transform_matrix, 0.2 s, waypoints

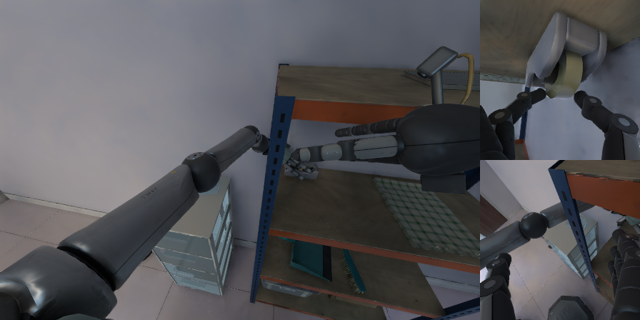R 394 -67 567, 42 76 -50, 76 -60 -27, 126, tips 0 -75 145, 23 74 147, 0 74 147, -23 74 147. L 814 -95 223, 36 -76 -54, 90 43 0, 36, tips 0 28 144, 23 -102 129, 0 -26 146, -23 -102 129. Camera 140 19 720, 77 19 -61, 24 -97 0
right matrix: 0.502 0.755 0.422 0.394 0.260 -0.597 0.759 -0.067 0.825 -0.271 -0.496 0.567; gripper: 0.126; thumb: 0.000 -0.075 0.145; index: 0.023 0.074 0.147; middle: 0.000 0.074 0.147; ring: -0.023 0.074 0.147
left matrix: -0.228 0.904 0.362 0.814 0.491 0.428 -0.759 -0.095 -0.841 0.005 -0.541 0.223; gripper: 0.036; thumb: 0.000 0.028 0.144; index: 0.023 -0.102 0.129; middle: 0.000 -0.026 0.146; ring: -0.023 -0.102 0.129

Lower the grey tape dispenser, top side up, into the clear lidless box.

right matrix: 0.501 0.755 0.422 0.394 0.261 -0.597 0.758 -0.067 0.825 -0.270 -0.496 0.567
left matrix: -0.229 0.904 0.362 0.812 0.491 0.428 -0.758 -0.093 -0.840 0.005 -0.542 0.222; gripper: 0.029; thumb: 0.000 0.024 0.144; middle: 0.000 -0.022 0.146
